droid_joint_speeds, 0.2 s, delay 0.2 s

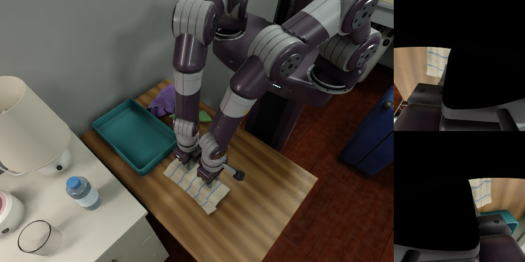R joints -22 63 12 93 -1 12 -67, 424 -40 36, 0 0 -100, 100 1 0, 26. L joints -19 39 62 57 0 23 -71, 423 64 37, -1 0 -100, -100 0 1, 27. Torso joints 815. Base. Camera 706 275 790, -43 -42 -80, -68 73 -2

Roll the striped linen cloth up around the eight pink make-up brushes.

[0.00, 0.02, 0.00, -0.02, 0.00, 0.00, 0.00, 0.73, 0.00, 0.02, 0.00, -0.01, 0.00, -0.01, 0.00, 0.71, 0.000, 0.000, 0.000, 0.00]
